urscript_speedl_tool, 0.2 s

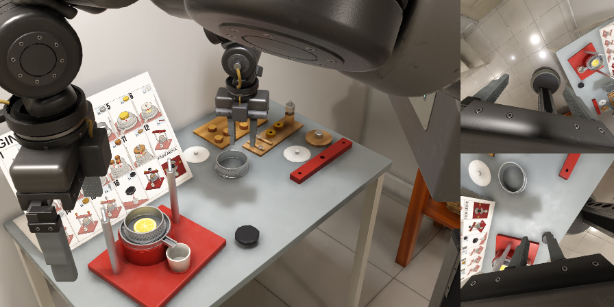R 11 699 960, 0 100 0, 99 0 -16, 34. L -168 391 391, 0 100 0, 1 0 100, 110. Base. Camera 909, -2 61 79, 100 2 0

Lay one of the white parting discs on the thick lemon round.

speedl(in_tool([0.211, 0.104, 0.006, 0.03, -0.01, 0.22]), a=5) # right
rq_move(177) # right
speedl(in_tool([0.000, 0.000, 0.000, 0.00, 0.00, 0.00]), a=5) # left
rq_move(0) # left
set_base([0.000, 0.000, 0.00])
